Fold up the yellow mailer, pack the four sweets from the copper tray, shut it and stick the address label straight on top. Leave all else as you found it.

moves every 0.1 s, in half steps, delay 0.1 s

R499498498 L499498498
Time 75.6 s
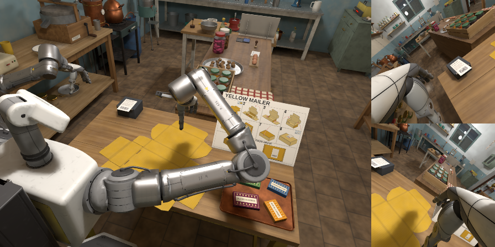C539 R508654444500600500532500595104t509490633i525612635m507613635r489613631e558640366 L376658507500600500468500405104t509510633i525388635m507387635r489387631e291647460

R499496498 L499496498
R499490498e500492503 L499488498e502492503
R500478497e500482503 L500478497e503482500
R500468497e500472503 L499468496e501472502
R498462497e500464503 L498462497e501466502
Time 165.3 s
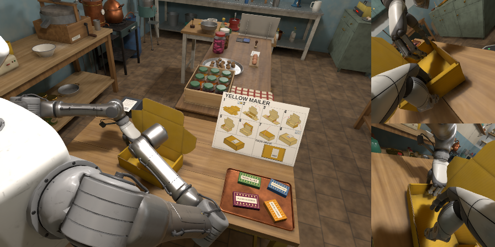C539 R465697423494599488473510596049t513519634i525582635m506586636r488583631e523664334 L446714453496600503415495553004t517458632i525438634m506438634r489439630e349645436

R399490518 Lt496471486
R409498531 Lt496471486
R426500533 Lt495471486
R451508523 Lt495471486
R476518511 Lt495472486r500505498
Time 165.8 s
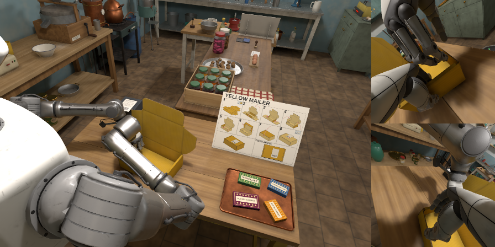C539 R440694429495599487473511596047t513519634i525582635m506583635r488583631e507666347 L446714453496600503416495553004t517458632i525438634m506438634r489439630e349645436

R493524502 L500502497t495472486
R500522497 L500504497501500501500t494472486
R501520496 L500506497t494472486
R501526496 L500510497500500503500t494472486
R503526494 L500510497500500503500t494472486
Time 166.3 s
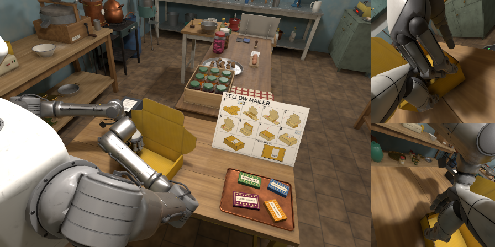C539 R437699431494599488473510596046t513519634i525582635m506581633r488583631e503667348 L446715452496600503416494553004t517458632i525438634m506439634r489439630e349645436

Rm500503504 Lt493472487
Lt493472487
Rm501504505 Lt493472487
Rm501504506 Lt493472487
Rm501505506 Lt492472487
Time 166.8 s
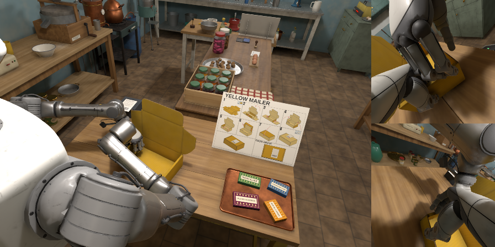C539 R437699431495599490473508596045t513519634i525582635m506579632r488583631e503668347 L446715452495600504416494554004t517458632i525438634m506439634r489439630e350645437

R502520491m501507507 Lt492472487
Rm500508507 Lt492472487r500506497
Rm500509507 Lt492472487
Rm500510506 Lt495484494i498509497m500506498r500503499
R502526491m501511506 L500506497t499499500i500501500m500501500r500501500
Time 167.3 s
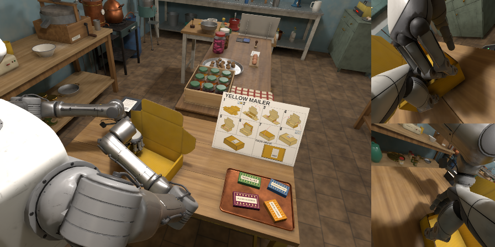C539 R437699431495599491473507596045t513519634i525582635m506578634r488583631e503668347 L446715452495600504416493554004t517458632i525438634m506438634r489439630e350645437

R503526494m501512506 Lt500501500i500499500m500499500r500499500
R503526494m501513506 L499504499
Rm501515506 L499500499
Rm501516506
R502526491m501517506 Lt499503502i500498501m500499501r500497501
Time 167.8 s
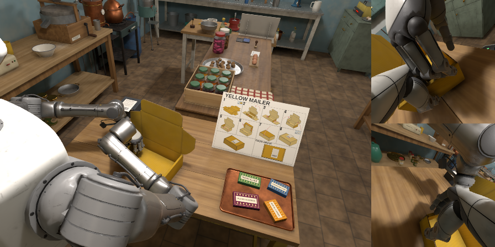C539 R437699432495599491473507596044t513519634i525582635m507577634r488583631e503668347 L445715452494600503416493553008t517461632i525436635m506437635r489438630e350645436

Rm501518506 Lt499499501i499501500m501500500r500501501
Rm500519506 Lt500493498i499504498m500501499r500498501
Rt500501500r500499500 Lt501489497i499506498m500502499r500498500
R504502493t500497500i500503500m500524505r500503500e507492507 Lt499499500i500498501m500495501r500491502
R505466491t499494500i500507500m500529504r500507500e512484517 Lt495523504i501476505m500474504r500479504
R533446482494504500500t499491499i500509500m500532500r500510500e530486503 L501494499t493541502i501462503m500459502r500464502
R571442459499508499500t498489500i500510500m500510497r500510500e554490474 L501486499t493544499i500460498m500460499r500464498
